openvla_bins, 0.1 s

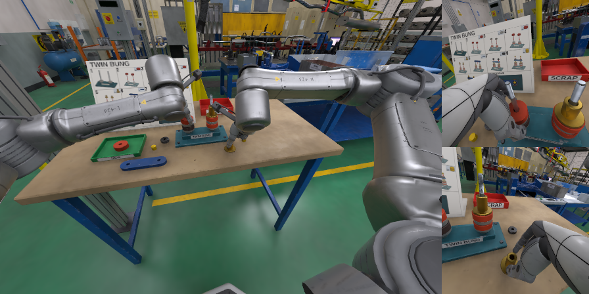R 41 -23 556, -33 61 72, 47 -56 69, 18, tips 15 26 134, 16 72 135, 7 49 69, -11 47 61. L -136 -114 580, 28 57 77, 64 48 -60, 35, tips 12 -13 134, 16 -82 136, 6 -47 80, -11 -44 71. Base. Camera 371, 0 -78 -63

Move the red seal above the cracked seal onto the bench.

131 123 122 128 128 128 53 128 130 128 128 128 128 128 126 128 128 128 130 128 128 128 128 128 128 76 128 126 128 128 129 128 128 128 128 128 128 128 128 128 128
